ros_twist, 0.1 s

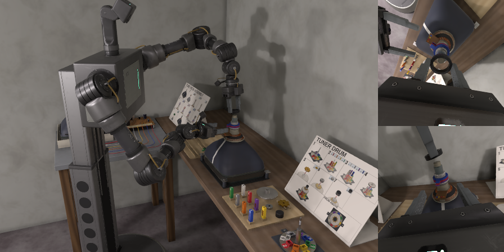R 508 175 1015, 73 66 -14, 67 -74 0, 76. L 573 240 1093, 12 -10 -99, 65 76 0, 50. Base. Camera 599 -1378 1650, -15 92 -37, 99 15 -1

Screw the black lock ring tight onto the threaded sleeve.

right_twist: {linear: {x: 0.000, y: 0.000, z: 0.000}, angular: {x: 0.00, y: 0.00, z: 0.00}}
right_gripper: {position: 0.076}
left_twist: {linear: {x: 0.002, y: 0.001, z: -0.017}, angular: {x: 0.00, y: 0.04, z: 0.00}}
left_gripper: {position: 0.044}
cmd_vel: {linear: {x: 0.000, y: 0.000}, angular: {z: 0.00}}
